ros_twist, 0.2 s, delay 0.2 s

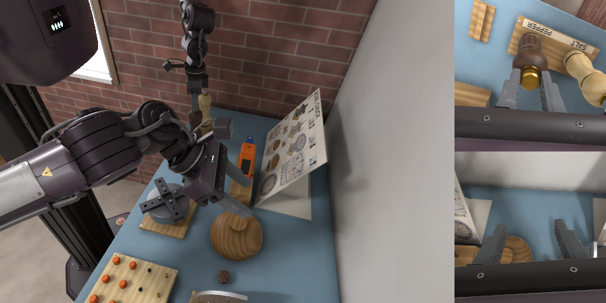R 523 -240 318, 74 0 -67, 0 -100 0, 60. L 354 233 207, -1 0 -100, -11 99 0, 24. Base. Camera 481 -518 680, 1 74 -67, 100 6 8

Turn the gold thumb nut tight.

right_twist: {linear: {x: 0.000, y: 0.000, z: 0.000}, angular: {x: 0.00, y: 0.00, z: 0.00}}
right_gripper: {position: 0.060}
left_twist: {linear: {x: 0.000, y: 0.000, z: 0.000}, angular: {x: -0.02, y: 0.02, z: -2.10}}
left_gripper: {position: 0.017}
cmd_vel: {linear: {x: 0.000, y: 0.000}, angular: {z: 0.00}}
